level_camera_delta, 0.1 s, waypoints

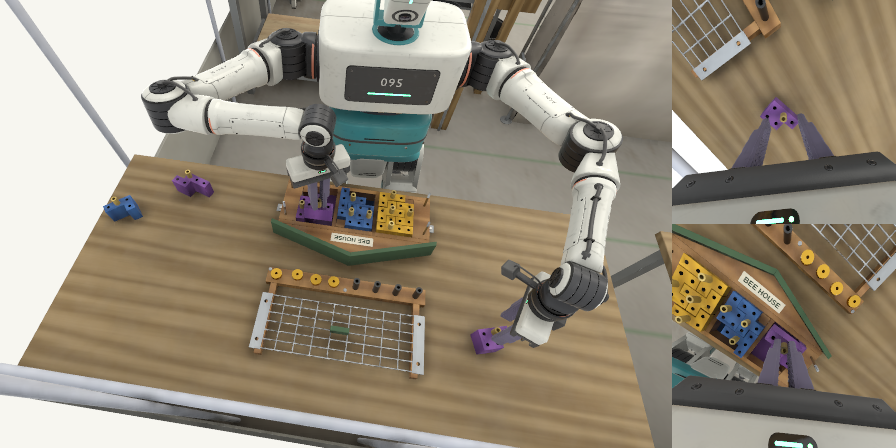R -15 748 493, 0 100 0, -93 0 -37, 13. L 396 782 199, -1 100 0, 53 0 85, 50. Base. Camera 878, 3 87 50, 100 -4 0

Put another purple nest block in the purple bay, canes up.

R500500500500501500487 L499500500500501499500 B500500500
